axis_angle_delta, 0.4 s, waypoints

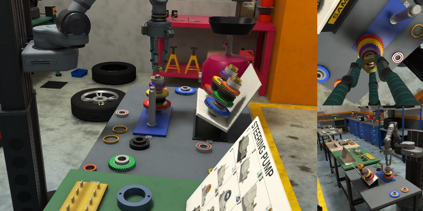R 493 -21 178, 0 0 -100, -42 -91 0, 35. Base. Camera 216 -1430 583, 18 91 -38, 98 -19 2

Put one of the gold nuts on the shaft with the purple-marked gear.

position: 0.0 -0.1 -2.2; rotation: -0.87 -0.49 -0.02 0.5; gripper: 2.6
base: 0.0 0.0 0.0
